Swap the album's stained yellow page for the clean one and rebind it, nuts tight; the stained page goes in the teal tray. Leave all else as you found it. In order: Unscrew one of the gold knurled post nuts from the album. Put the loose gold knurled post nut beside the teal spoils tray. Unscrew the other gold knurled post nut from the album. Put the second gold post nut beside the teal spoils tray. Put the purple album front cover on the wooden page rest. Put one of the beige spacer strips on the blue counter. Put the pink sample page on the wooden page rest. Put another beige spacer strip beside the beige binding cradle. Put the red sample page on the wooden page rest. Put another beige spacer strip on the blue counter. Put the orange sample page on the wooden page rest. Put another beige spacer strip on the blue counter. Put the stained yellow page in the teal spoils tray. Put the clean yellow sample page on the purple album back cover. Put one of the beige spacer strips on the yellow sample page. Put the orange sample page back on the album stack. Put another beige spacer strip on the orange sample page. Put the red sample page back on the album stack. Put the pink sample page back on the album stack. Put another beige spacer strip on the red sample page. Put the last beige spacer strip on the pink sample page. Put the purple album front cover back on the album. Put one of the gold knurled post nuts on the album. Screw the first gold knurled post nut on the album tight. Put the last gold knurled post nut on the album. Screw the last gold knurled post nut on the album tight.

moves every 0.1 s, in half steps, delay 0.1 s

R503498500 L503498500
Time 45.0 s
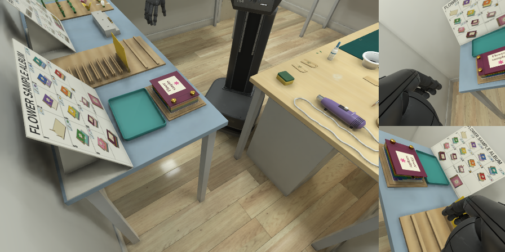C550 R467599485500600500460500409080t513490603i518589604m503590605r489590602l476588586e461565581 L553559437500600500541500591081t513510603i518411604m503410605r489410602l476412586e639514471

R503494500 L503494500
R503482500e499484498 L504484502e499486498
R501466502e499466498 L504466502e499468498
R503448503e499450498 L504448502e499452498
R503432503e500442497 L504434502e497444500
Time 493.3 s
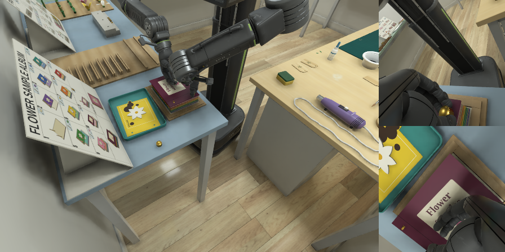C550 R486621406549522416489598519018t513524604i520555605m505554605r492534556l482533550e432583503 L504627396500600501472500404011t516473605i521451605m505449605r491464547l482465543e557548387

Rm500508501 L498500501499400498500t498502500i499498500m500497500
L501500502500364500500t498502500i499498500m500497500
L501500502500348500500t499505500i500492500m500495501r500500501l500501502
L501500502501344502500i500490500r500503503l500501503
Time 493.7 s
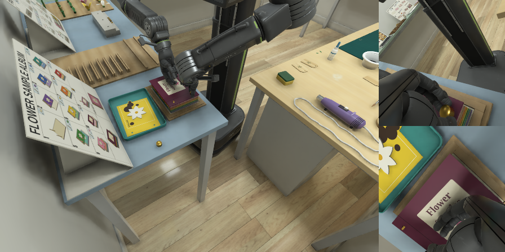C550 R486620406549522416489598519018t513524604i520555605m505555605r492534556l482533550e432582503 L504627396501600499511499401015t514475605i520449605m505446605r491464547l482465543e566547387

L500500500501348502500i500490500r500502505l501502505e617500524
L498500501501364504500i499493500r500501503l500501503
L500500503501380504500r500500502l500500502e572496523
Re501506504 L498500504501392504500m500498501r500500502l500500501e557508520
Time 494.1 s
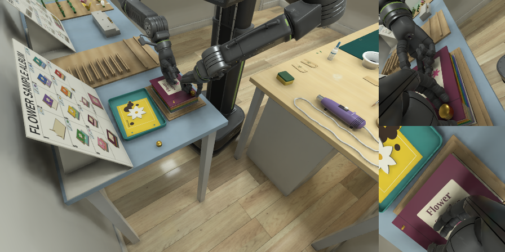C550 R486620406549521416489598518018t513524604i520555605m505555605r492534556l482533550e432582503 L504627396502600499581498442026t513479605i520440605m505442605r492466552l482467547e584547390

Re501506504 L498500507503398503500l500500501e548526519
L497500505500400503500i500500501r500500502l500500501e541544520
L495500504498394501500i501501501r500500502l500500501
L497500500498378501500t500496499i501500500m500501500l501501501e506550508
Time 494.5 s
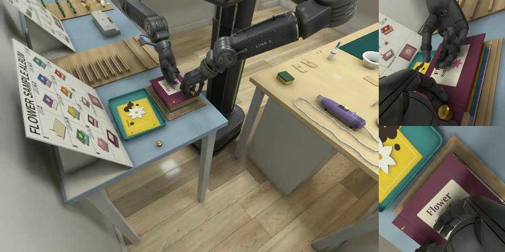C550 R486620406549521416489598518018t513524604i520555605m505555605r492534556l482533550e432582503 L504627397502600501600498503027t513480605i519439605m505441605r492466554l481467548e594551394

L496502495497360503500t500496500i500502500m500503500l501501501
L496500495495348504500t500495500i500505500m500505500
L496500495494352502500l500500501
L496498498494392502500t499496500i500504500m500504500
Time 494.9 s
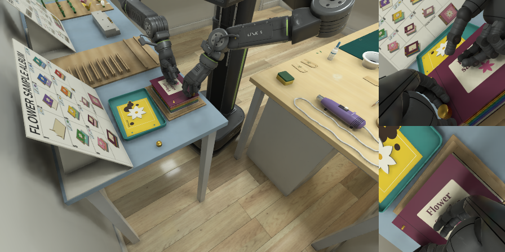C550 R486620406549521416489598518018t513524604i520555605m505555605r492534556l482533550e432582503 L504627396501600502572498570018t513475605i520444605m505445605r492466555l482467550e588559393

Lt499496500i500504500m500504500
Lt500498500i500504500m500504500
Lt501501500i500504500m500499500
Rm501507501 L500500500i500504501
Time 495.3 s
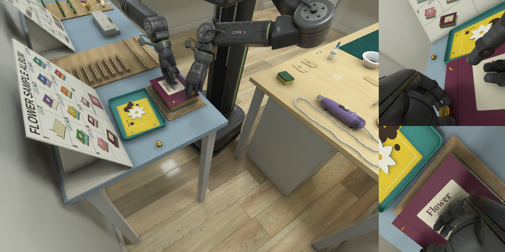C550 R486621406549522416489598519018t513524604i520555605m505554605r492534556l482533550e432582503 L504627396500600501543499590013t512474605i520448605m505447605r492466555l482467550e583563392

Li500505500
Lt500494499i499501499m500503499
Lt501489497i499502498m500506498r500500498l500500498
Lt501485495i498505497m500507497l501500498
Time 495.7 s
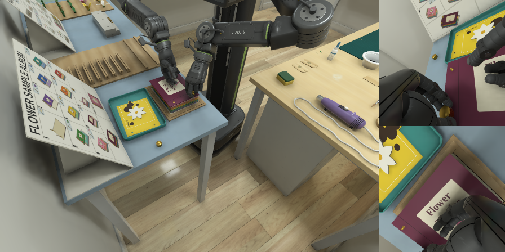C550 R486621406549522416489598519018t513524604i520555605m506554605r492534556l482533550e432582503 L504627396500600500542500591013t513474605i520451606m505447605r492466555l482467550e582563392

Lt501487496m500506498r500500497
Lt501491498i499504499m500504499l501499498
Lr500500498l501500498
Lt501490497r500500498l500500498
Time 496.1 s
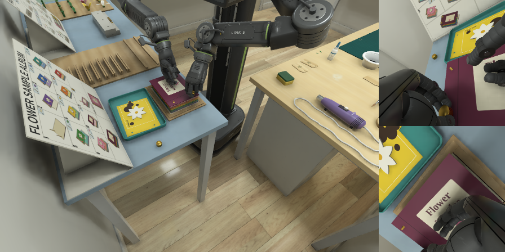C550 R486621406549521416489598518018t513524604i520555605m506554605r492534556l482533550e432582503 L504627396500600500542500591010t513472604i520450605m506448605r492466552l483467548e582563392

Lt501491497r500500498l500500498
Rm500508500
Lr500500498l500500498
hold
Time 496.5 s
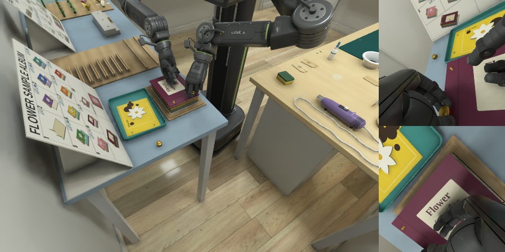C550 R486621406549521416489598518017t513524604i520555605m506554605r492534556l482533550e432582503 L504627396500600500542500591011t513473604i520450605m506448605r492467550l482467545e582563392

hold
Rm500509502 L500500503500548500500
L500500503500596500500i500503499r500499499l500499499
L503500503500636500500
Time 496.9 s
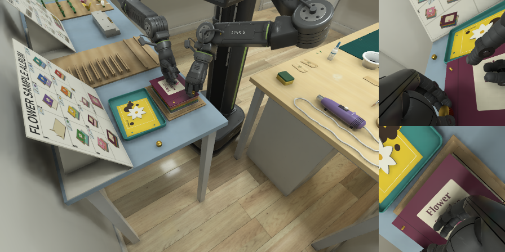C550 R486620406549521416489598518017t513524604i520555605m505554605r492534556l482533550e432582503 L504627396500600500546500589011t513473604i520451605m506448605r492467549l482467544e583562392

L503502503501650502500t500489497i499504499m499505498e567448517
L503500503503642503500t500487496m499506497r500499499l500499499
L500500500501628504500m500507497
L499500498501616504500
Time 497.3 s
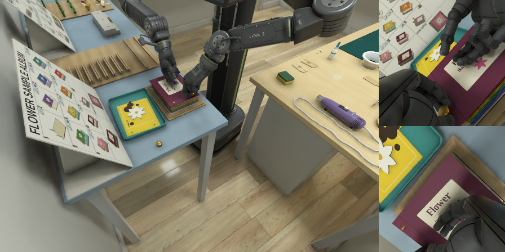C550 R486620406549522416489598518018t513524604i520555605m505555605r492534556l482533550e432582503 L504627396503600501595497532010t513471604i519450605m505448605r492466548l482466543e594555394

Rm500508501 L499500498500610506500r499499500
L499500498501610504500
L497500500501616504500
L496500501503632503500e421514475
